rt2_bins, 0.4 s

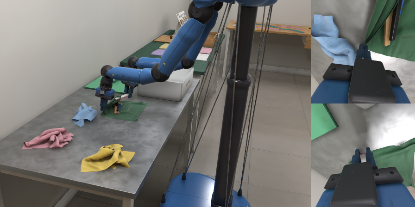R 549 -139 836, 17 -4 -98, -96 21 -17, 20. L 600 126 842, 14 -1 -99, -99 1 -14, 2. Base. Camera -140 1739 1612, 24 -89 -38, -96 -27 4

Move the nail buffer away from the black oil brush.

0 126 121 130 128 128 128 255 129 131 128 128 128 128 240 128 128 128
